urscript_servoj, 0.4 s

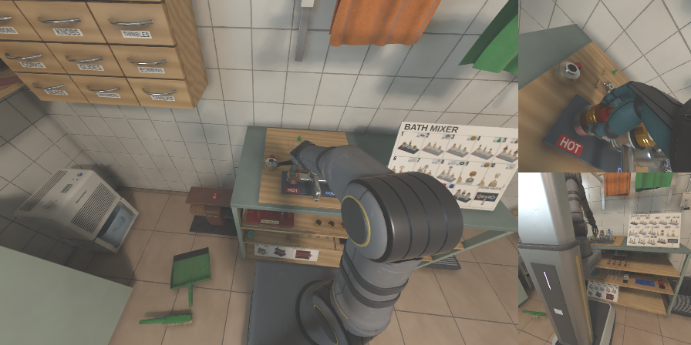R joints -31 9 -19 121 -32 19 49, 489 75 854, -1 0 -100, 99 -14 -1, 33, tips 13 16 104, 18 61 105, 3 62 105. Torso joints 438. Base. Camera 16 166 1406, 63 6 -77, 9 -100 0
servoj([-0.5478, 0.1517, -0.3312, 2.1146, -0.5651, 0.3289, 0.8601])
rq_move(149)
set_thumb([0.013, 0.016, 0.104])
set_index([0.018, 0.061, 0.105])
set_middle([0.003, 0.062, 0.105])
set_torso([0.438])
set_base([0.000, 0.000, 0.0000])

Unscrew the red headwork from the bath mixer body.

servoj([0.2434, 0.1578, 0.3375, 2.1020, 0.3832, 0.2895, -0.6010])
rq_move(196)
set_thumb([0.014, 0.044, 0.096])
set_index([0.017, 0.043, 0.100])
set_middle([0.004, 0.052, 0.102])
set_base([0.000, 0.000, 0.0003])
